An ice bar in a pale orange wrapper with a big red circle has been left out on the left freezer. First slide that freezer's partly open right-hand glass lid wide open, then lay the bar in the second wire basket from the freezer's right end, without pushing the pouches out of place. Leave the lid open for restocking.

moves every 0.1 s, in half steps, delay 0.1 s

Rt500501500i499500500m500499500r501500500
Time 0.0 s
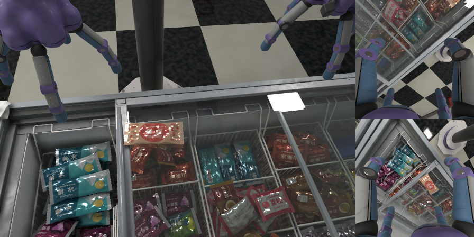C558 R444599340500600500598500518195t500390679i609500679m500609679r391500679 L587599373500600500402500482195t500610679i610500679m500390679r390500679

R513508494499500492500t500512500i488500500m500488500r512500500
R533520485500500481500
R548534475500500468500t500510500i489500500m500489500r511500500
R563546468498500456500t500506499i490500499m500490499r510500499
R566554465495500449500t500505500i489500500m500489500r511500500
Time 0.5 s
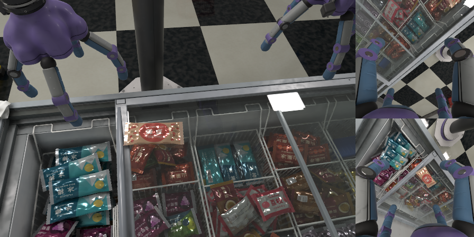C558 R455606336521598499596479519171t500404679i595500679m500595679r405500679 L587599373500600500402500482195t500610679i610500679m500390679r390500679

R562556466493502449500t500505500i489500500m500489500r511500500
R558558472491502448500t500507500i495500500m500495500r505500500
R558560478491502448500t500508500i496500500m500496500r504500500
R549556483490504453500t500499500i496500500m500496500r504500500
R541548490491504463500t500508501i481500500m500481500r519500500
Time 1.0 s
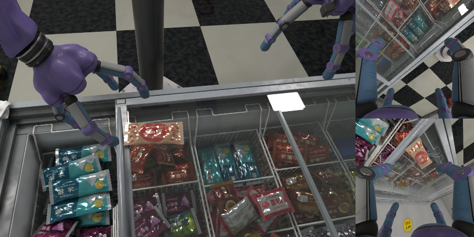C558 R469619329558581494581444520152t500413679i585500679m500585679r415500679 L586599373500600500402500482195t500610679i610500679m500390679r390500679

R537540496491504467500t500503500i499500500m500499500r501500500
R535536498491506469500i504500500m500504500r496500500
R532532502491508474500
R525528504492508477500
R519526506492508477500
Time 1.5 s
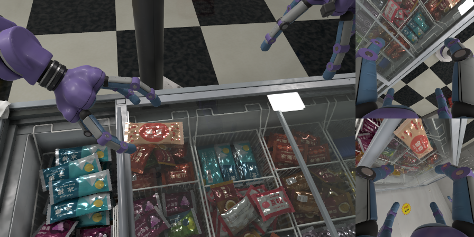C558 R480629329578560484562425522147t500416679i583500679m500583679r417500679 L587599373500600500402500482195t500610679i610500679m500390679r390500679

R522524507490508478500
R525522511488512477500
R528520514487518475500
R525524512488520477500
R526518514487524479500
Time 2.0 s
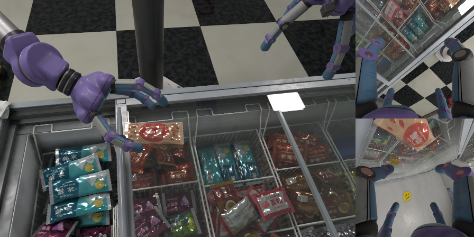C558 R486633331586542471549416524148t500416679i584500679m500584679r416500679 L587599373500600500402500482195t500610679i610500679m500390679r390500679

R524510515485532482500
R519508517487538487500
R512504517494542494500
R508500516501544502500
R504502518508542510500
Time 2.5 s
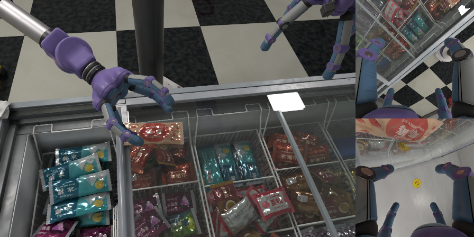C558 R490635333575528441546413517148t500416679i584500679m500584679r416500679 L586599373500600500402500482195t500610679i610500679m500390679r390500679

R501504516514538516500
R499504515520530521500
R500504517526524521500
R499504515531522521500
R501506515533518522500
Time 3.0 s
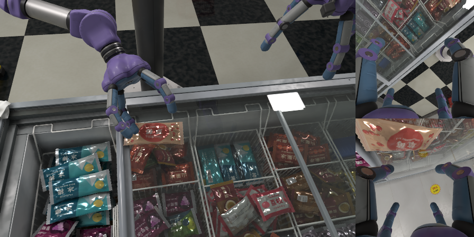C558 R489637337550550429560421487148t500416679i584500679m500584679r416500679 L586599373500600500402500482195t500610679i610500679m500390679r390500679

R502508512535514522500
R503510508539512520500
R504512505541512520500
R504514505543512519500
R504518507543510521500
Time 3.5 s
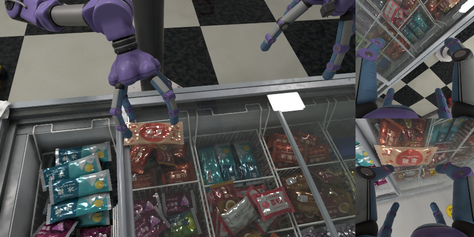C558 R489641341530579447570444456148t500416679i584500679m500584679r416500679 L587599373500600500402500482195t500610679i610500679m500390679r390500679

R506522506544510523500
R506524506543510521500
R507526508539510520500
R504524507532508519500
R504520507524506515500
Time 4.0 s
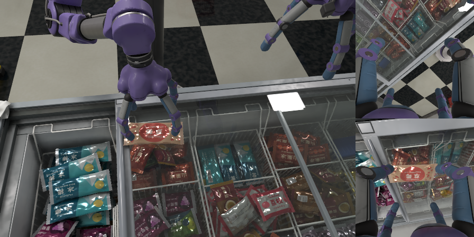C558 R490648345512597479573477436148t500416679i584500679m500584679r416500679 L586599373500600500402500482195t500610679i610500679m500390679r390500679

R501514504514504510500
hold
hold
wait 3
R498500501
R498502501
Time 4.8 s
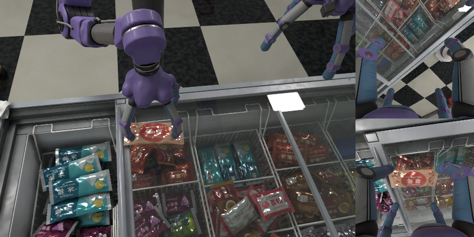C558 R490651346506599487573487433148t500416679i584500679m500584679r416500679 L587599373500600500402500482195t500610679i610500679m500390679r390500679

hold
hold
hold
R502524493510500503500
R504548488517500507500
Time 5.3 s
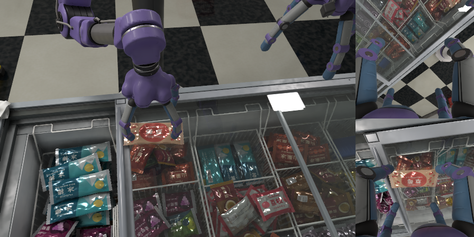C558 R490651346506599488573488433148t500416679i584500679m500584679r416500679 L586599373500600500402500482195t500610679i610500679m500390679r390500679

R506564485518500509500
R505564490513500508500t500506500i496500500m500496500r504500500
R502556495
R501542497i496500500m500496500r504500500
R498522501t500499500i499500500m500499500r501500500
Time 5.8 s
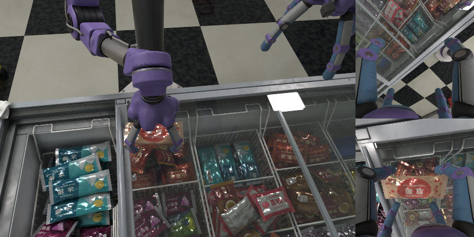C558 R491667344500600501573501432140t500421679i581500679m500581679r419500679 L587599373500600500402500482195t500610679i610500679m500390679r390500679

Rt500502500i494500500m500494500r506500500
Rt500498500i498500500m500498500r502500500
Rt500503500i493500500m500493500r507500500
Rt500504500i492500500m500492500r508500500
Rt500505500i492500500r508500500
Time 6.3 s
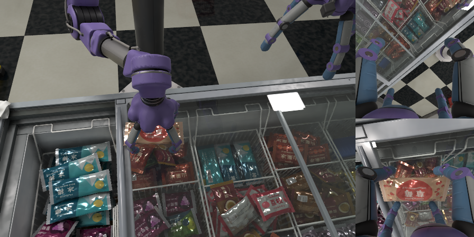C558 R490669344500600500573500432134t500422679i576500679m500575679r424500679 L587599373500600500402500482195t500610679i610500679m500390679r390500679

Rt500506500i492500500m500493500r507500500
Rt500507499i492500499m500493499r508500499
Rt500507499i493500499m500493499r507500499
Rt500504500i495500500m500495500r505500500
Rt500505501i495500501m500495501r504500501
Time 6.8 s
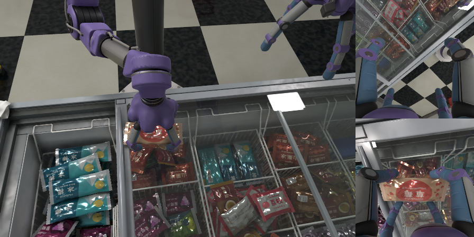C558 R490669344500600500573500432114t500432678i565499678m500565678r436500678 L587599373500600500402500482195t500610679i610500679m500390679r390500679

Rt500505501r504500501
Rt500505500i495501500m501495500r505500500
R500502500t500505500i495501500m501494500
Rt500501499i494501499m501499499r506499499
Rt500502499i497501499m501497499r503499499
Rt500506499i492501499m501492499r508499499
Rt500507499i491501498m501490498r509499498
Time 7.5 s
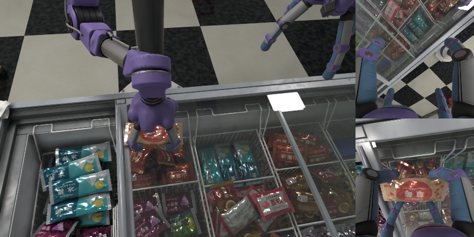C558 R490669344500600500573500432111t500434679i564499679m499565679r436501679 L587599373500600500402500482195t500610679i610500679m500390679r390500679

Ri491501499
Rr509498499
Rm502492499
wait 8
R500484500
R500466500
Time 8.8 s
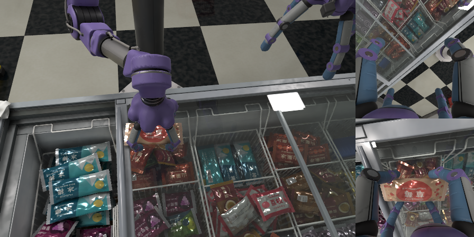C558 R490669344500600500573500432108t500435679i563498679m498563679r437502679 L587599373500600500402500482195t500610679i610500679m500390679r390500679

R500452500
R500452500r509498499
R501470497t500506499
hold
R500500500i492503499m502492499
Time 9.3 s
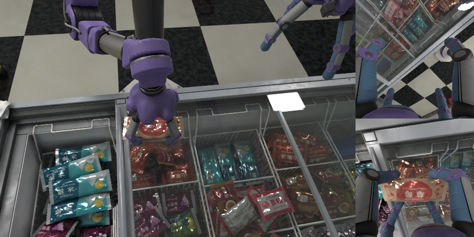C558 R490659344500600499573499432107t500435679i562497679m498562679r437502679 L587599373500600500402500482195t500610679i610500679m500390679r390500679

hold
hold
hold
hold
hold
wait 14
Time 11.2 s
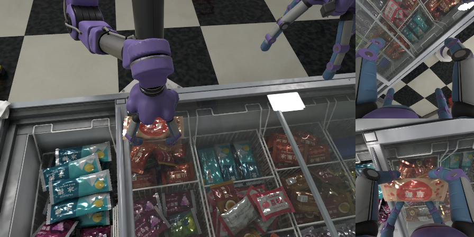C558 R490659344500600500573500432107t500436679i562497679m498562679r437503679 L587599373500600500402500482195t500610679i610500679m500390679r390500679

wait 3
R480498492500520500500
R459496485500542500500
R439494477500556500500
R431494473502564499500
R426496470502568499500
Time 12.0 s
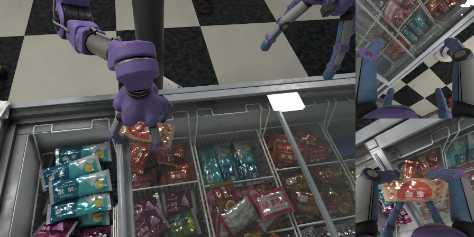C558 R481658340500600500548500412107t500436679i562497679m498562679r437503679 L587599373500600500402500482195t500610679i610500679m500390679r390500679

R422496470500570500500r509497499
R417498469500570500500
R414500466500570500500
R414502464500570500500i492503499
R414504464500570500500
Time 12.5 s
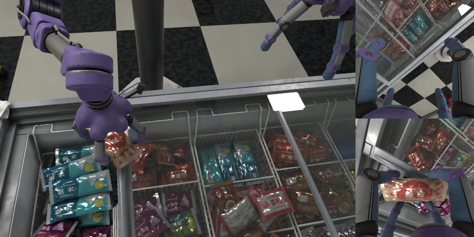C558 R459658332500600500483500401107t500436679i562497679m498562679r438503679 L587599373500600500402500482195t500610679i610500679m500390679r390500679

R417514467500564500500
R427530472498554501500
R454552482498534501500
R481566494
R511558502
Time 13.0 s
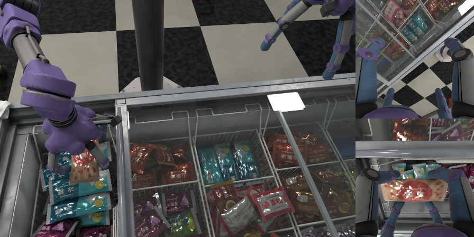C558 R442666325500600501440500420107t500436679i561497679m497563679r438503679 L587599373500600500402500482195t500610679i610500679m500390679r390500679

R532540506
R545518508
R548506511499500498500
R555500513
R573502515t500506500m506489499
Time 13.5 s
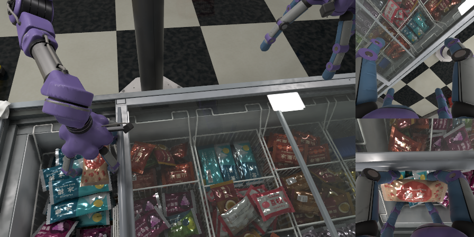C558 R449673326500600500439500421108t500437678i557502679m493565679r436503679 L586599373500600500402500482195t500610679i610500679m500390679r390500679

R596502520501496496500i496497499r511497499 L502502499
R605502523501496496500
R613502527501494496500t500505499i495497499m507487498r512496498 L500500500
R617502527501494496500
R622502530502494495500
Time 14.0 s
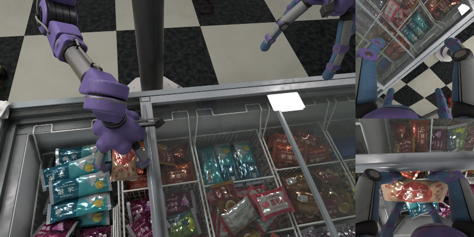C558 R472674331504600500439502421108t500439679i558503679m493566679r436504679 L586599373500600500402500482195t500610679i610500679m500390679r390500679

R622502530502494495500
R620502530501494496500
R619502531501494496500m506486498
R618502529501494496500
R620502529501494496500
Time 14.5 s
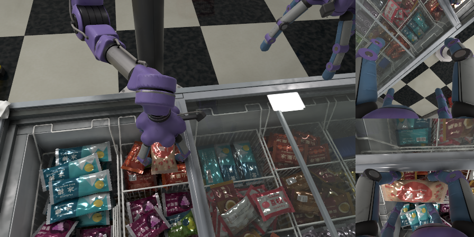C558 R501674337508600501439505421107t500439679i558503679m494566679r437504679 L586599373500600500402500482195t500610679i610500679m500390679r390500679

R620502530501494496500
R621502532501494496500
R619502533501494496500
R619502531502494495500
R619502531
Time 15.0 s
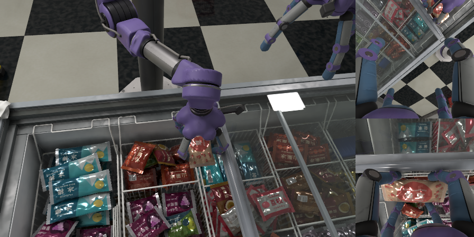C558 R530674342512599501439508421107t500440679i558502679m494566679r437504679 L586599373500600500402500482195t500610679i610500679m500390679r390500679

R619500531501496496500
R619500533501496496500
R614500531501494496500
R603500528501494496500
R587500525501496496500
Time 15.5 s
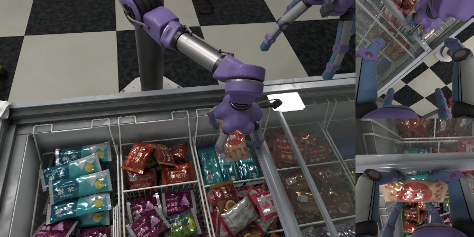C558 R558675348515599502440511421107t500440678i558502679m495566679r437505679 L586599373500600500402500482195t500610679i610500679m500390679r390500679

R569500521
R552500516
R532500512
hold
hold
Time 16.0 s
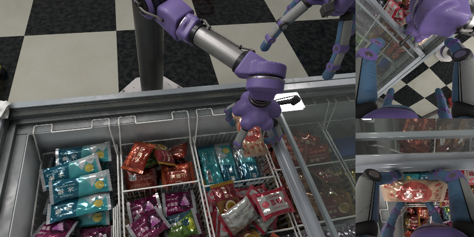C558 R570675351517599502440512421106t500440678i558500679m495565679r437504679 L586599373500600500402500482195t500610679i610500679m500390679r390500679

hold
L503500501
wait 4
L500500500
hold
hold
